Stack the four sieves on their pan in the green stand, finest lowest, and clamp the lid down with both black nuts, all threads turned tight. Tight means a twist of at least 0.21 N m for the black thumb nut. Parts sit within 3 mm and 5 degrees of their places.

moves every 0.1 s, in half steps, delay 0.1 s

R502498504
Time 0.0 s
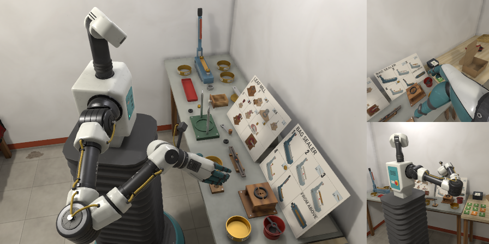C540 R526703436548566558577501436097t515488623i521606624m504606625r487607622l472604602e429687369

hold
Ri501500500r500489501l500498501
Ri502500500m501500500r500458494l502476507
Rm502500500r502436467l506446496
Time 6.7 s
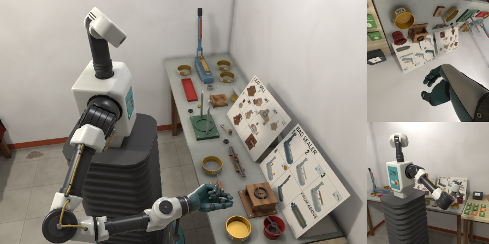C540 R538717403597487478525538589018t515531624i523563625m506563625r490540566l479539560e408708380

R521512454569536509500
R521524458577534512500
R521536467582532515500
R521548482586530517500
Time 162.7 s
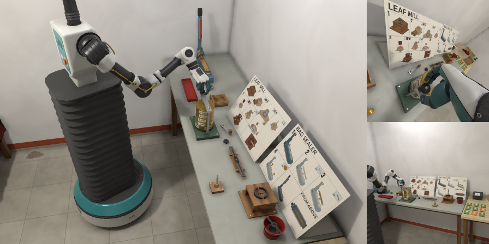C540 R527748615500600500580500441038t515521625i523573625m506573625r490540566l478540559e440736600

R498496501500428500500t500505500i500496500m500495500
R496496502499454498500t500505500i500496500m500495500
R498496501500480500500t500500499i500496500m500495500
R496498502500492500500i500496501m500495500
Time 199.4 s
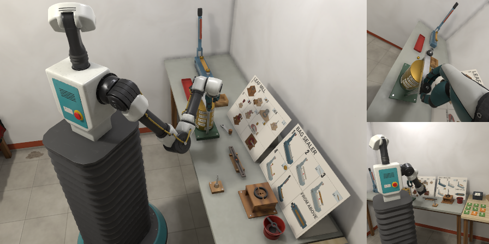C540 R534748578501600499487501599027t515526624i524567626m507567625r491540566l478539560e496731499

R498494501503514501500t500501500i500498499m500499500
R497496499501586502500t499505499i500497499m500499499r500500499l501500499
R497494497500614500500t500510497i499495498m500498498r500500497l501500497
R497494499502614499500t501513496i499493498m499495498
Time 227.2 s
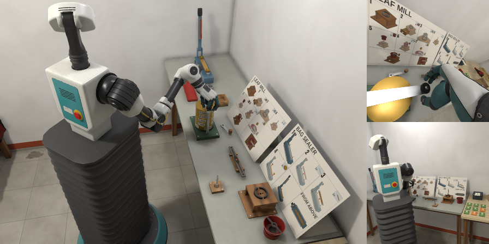C540 R534748578500600500591500458040t513519624i525574625m507573625r490540563l479539557e463735535

Rr500500502l500500502
Rt501501500r500500502
R497496499500494500500r500500502l500500502
R497496499500464500500
R497496499500432500500t500504500i500496500m500495500
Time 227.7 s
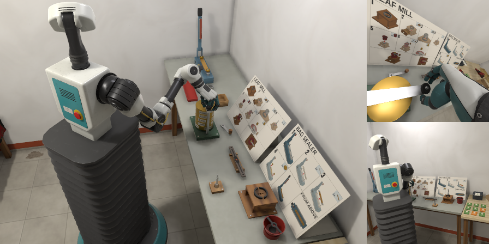C540 R534748578500600500594500465038t515521624i524573625m506573625r490540566l478539559e462736534

R497496499500414500500
R497496499500418500500t500504500i500496500m500495500
R497496499500442500500t500504500i500496500m500495500
R496496500502468499500i500496500m500495500
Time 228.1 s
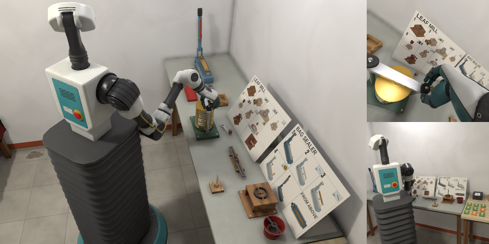C540 R534748578500600499599500517028t515525624i524568625m506567625r490540566l478539560e463741524

R496496502502488499500t500504500i500496500m500495500
R496498502500494500500t500499500i500496500m500498500
R498498501500502500500t501506499i499498500m500497499
R497498499500508500500t502519494i498492497m500491496r500501498l501501498
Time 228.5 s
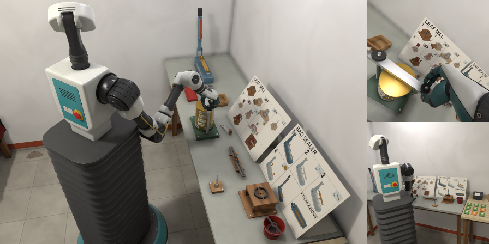C540 R534748578500600500598500522025t515525624i524565626m506565626r490540566l478539560e463741523

R496498500500524500500t503531488i498487495m500486493r500500497
R496496500500536500500t504533487i498485495m499485493l501501497
R498496501500546500500i498485495m499484493r500500497l501500497
R497496499500548500500r500500497
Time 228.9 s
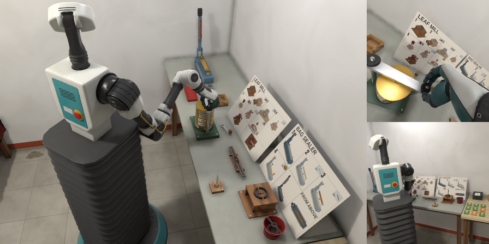C540 R534748578500600500600500502021t511528624i525564625m506565625r490540563l479540557e462740527

R497496497500548500500t509532487r500500497l500500498
R497496497500548500500m499482492r500500497l500500498
R497496499499546498500
R497496499499544498500t513531488i496486495r500501497l500501498
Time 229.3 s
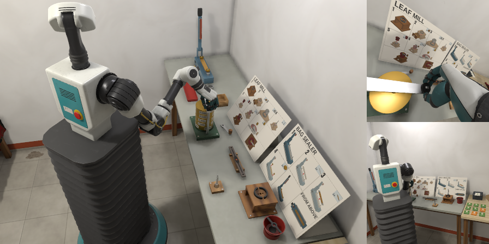C540 R534748578500600500596500471019t507530623i525563625m505564625r490540559l479540554e462737533

R497496499500530500500t516531488l500501498
hold
Rt519531488i496486495r499501499l500501498
hold
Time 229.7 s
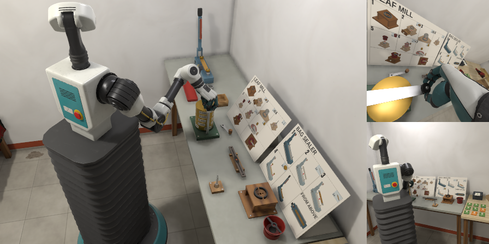C540 R534748578500600500591500459019t506530623i524563625m505564625r490541557l478541551e463735535

Rt520531487r500501499
Rt511516496i498492498m500491497
R497494499t500501500i501500500m500499500r500499500l500499501
Rt500498500i501502500m500502500r500499501
Rt500496500i500504500m500504500
Rt504491500i500509500m500508499r500500502l501500502
R497496499500502500500t508491501i499510500m501507500r500500504
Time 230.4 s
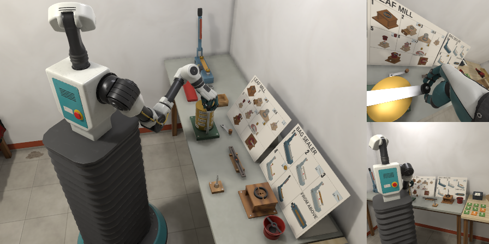C540 R534748578500600500591500459026t505526623i525567625m505567625r490541557l478540552e463735535

Rt508495501i499505500r500499504l501499505
Rr500500506
Rr500500504l500499502
Rt502501500r500501503l500500502
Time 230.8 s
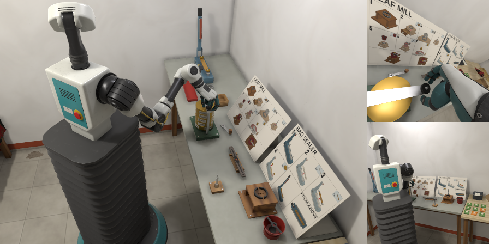C540 R534748578500600500591500458039t513520624i524573625m506573625r490540563l479539557e463735535

R496490500r500500502l500500502
R496482500
R496468500500496500500l500500502
R497456499500490500500
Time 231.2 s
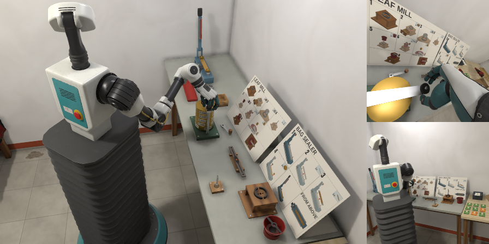C540 R534746578500600500591500458038t515520624i524573625m506573625r490540566l479539559e463734536

R496446495500482500500t500492500i500509500m501509500
R491446489500472500500
R484448478500464500500
R478450470499460498500
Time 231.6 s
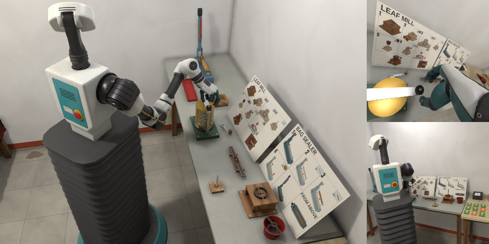C540 R533737577500600500596500472052t515514624i524581625m507580625r490540566l478539560e464734536

R476450465499464498500
R473454464500470500500
R475462467500476500500
R481472476500484500500
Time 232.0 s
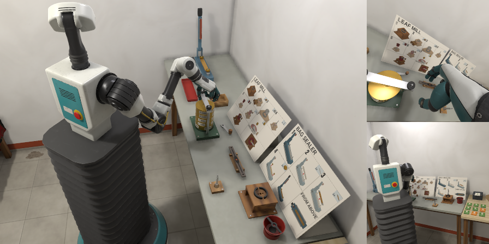C540 R529728570500600500600500494055t515512624i524582625m507582625r490540566l478539560e464736533

R489484485498490501500
R495490493
hold
hold
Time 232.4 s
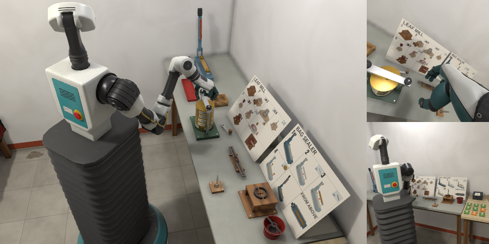C540 R527725567500600500600500501055t515512624i524582625m507582625r490540566l478539560e465736532

hold
hold
hold
hold
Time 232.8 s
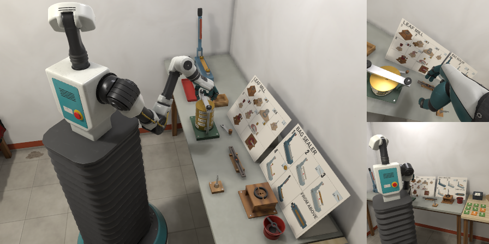C540 R527725567500600500600500501055t515512624i524582625m507582625r490540566l478539560e465736532

hold
hold
hold
hold
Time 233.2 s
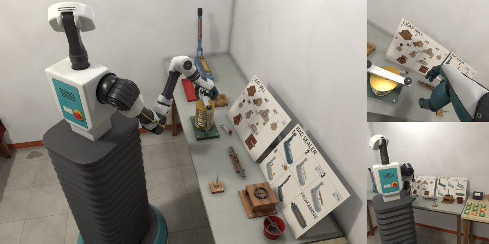C540 R527725567500600500600500501055t515512624i524582625m507582625r490540566l478539560e465736532

done
